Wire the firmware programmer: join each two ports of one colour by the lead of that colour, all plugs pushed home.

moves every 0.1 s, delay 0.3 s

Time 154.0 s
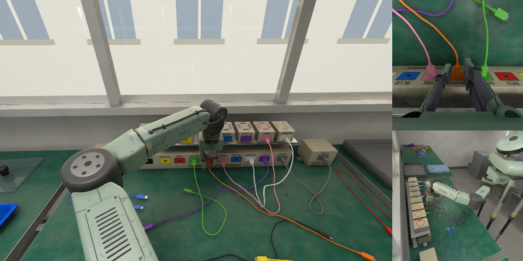C532 R513624388500599516400500497026e448569314

R485496477497463499500e491489488
R486500479496459499500e493490490
R486502481497459498500e493494491
R486504482498460498500e491498490
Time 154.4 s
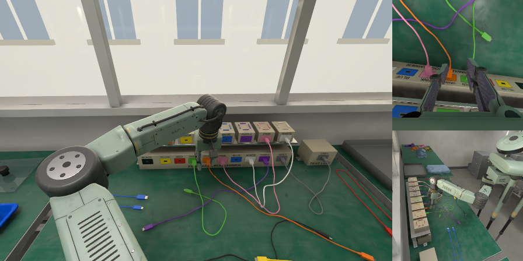C532 R508619379497599515403501475040e443565310

R487505483498463498500e492497490
R489508483498469498500e491498489
R490510485499477498500
R493510488499487499500
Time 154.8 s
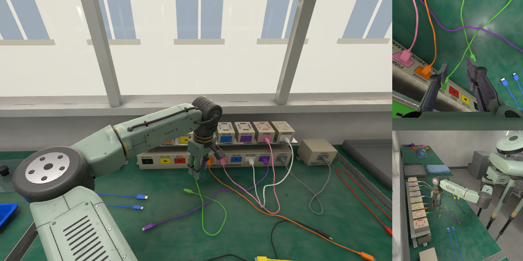C532 R502619370493599507436501423040e439562305

R495507492
R498504496
R499501499500500500500
hold
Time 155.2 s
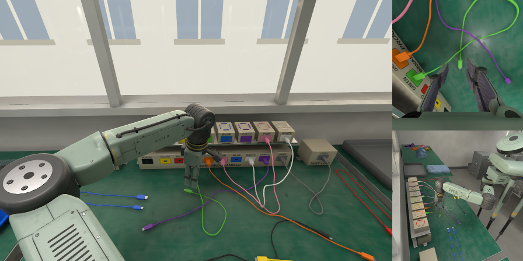C532 R498623364493600503467501406040e435562300

hold
R500500500
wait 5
R499508500500501500483
R497517501
R497523501500502500500
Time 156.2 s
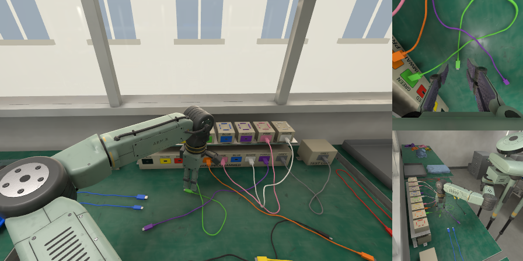C532 R497624363493600503467501406040e435563300

R498524500e498511501
R498520500500501500500e499507501
R499515500e500505501
R499509500
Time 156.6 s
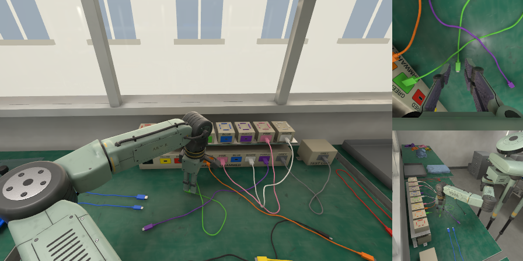C532 R496631363493600503465500406027e434566300

R500504500500500500500
hold
hold
R500502501500500500477
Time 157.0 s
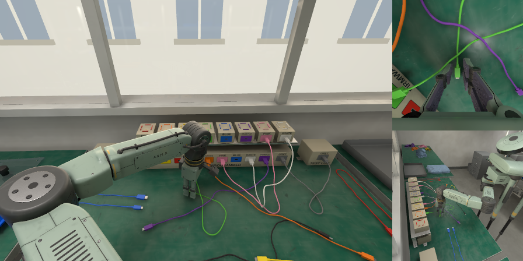C532 R496637363493600503464500407023e433569300

hold
hold
R500501500
hold
R500501501
